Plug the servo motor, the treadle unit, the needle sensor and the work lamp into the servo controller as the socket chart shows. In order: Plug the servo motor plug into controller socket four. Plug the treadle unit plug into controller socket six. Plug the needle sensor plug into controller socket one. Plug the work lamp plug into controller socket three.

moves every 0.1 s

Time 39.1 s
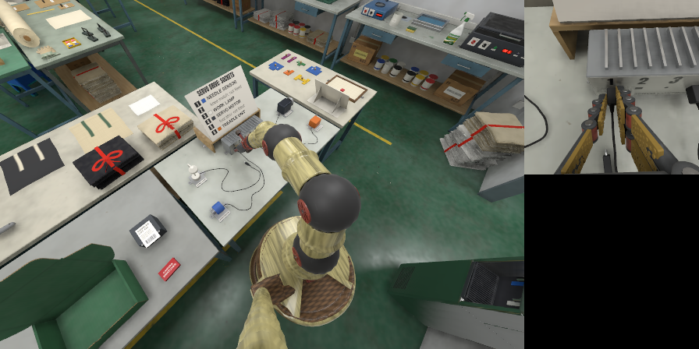C561 R459731427456580542569499573015e515599330

hold
R502498498500500500515
R501498499
hold
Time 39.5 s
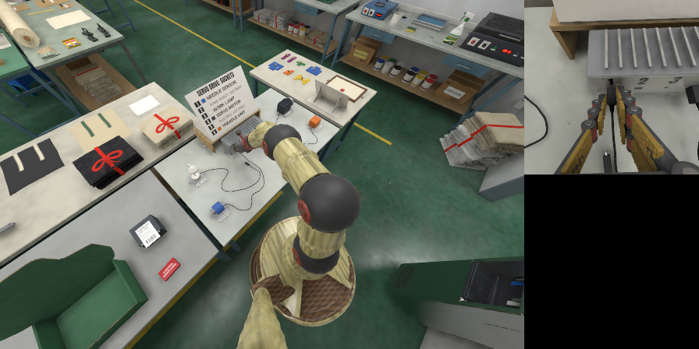C561 R458731427456580542569499573016e515599330

hold
hold
hold
hold
hold
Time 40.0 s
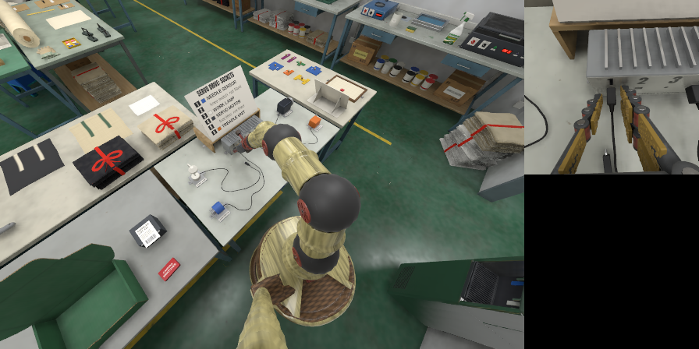C561 R458731427456580542569499573030e514599330

hold
hold
hold
R501497499
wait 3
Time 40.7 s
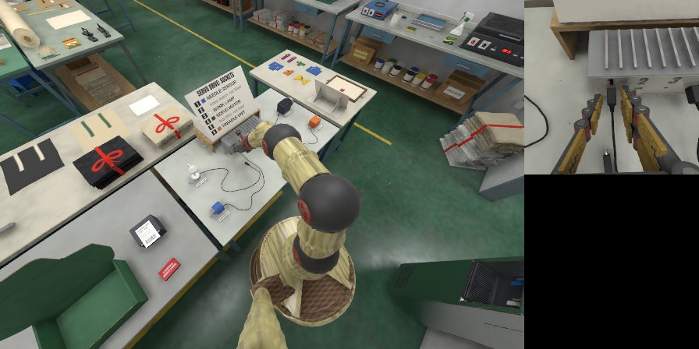C561 R458731427456580542569499573030e514599330

R504491496500500500497
R509482491
R518477482500501500500
R526480473499502500500
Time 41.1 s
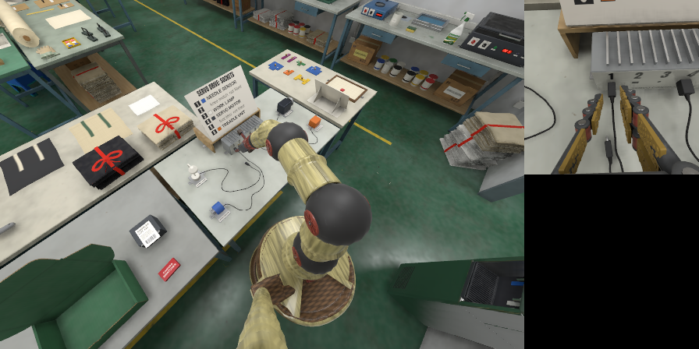C561 R462725423457580542569499572029e517593325

R530489467499503500500
R532498465499504499500
R532504464499504499500
R530505466499504500500
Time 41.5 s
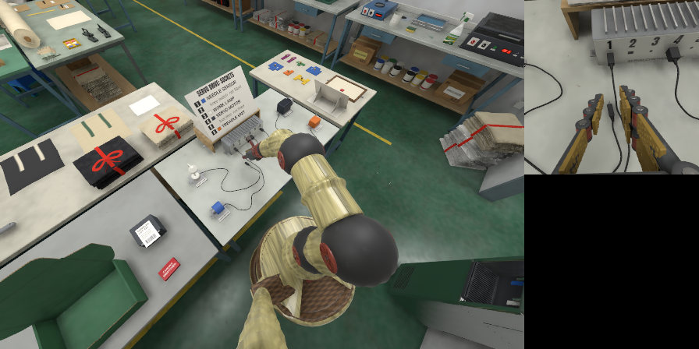C561 R477723407460580544573499568027e524588312

R527505470499504500500
R522504476499503499500
R518509478497502498500
R510501489499502499500
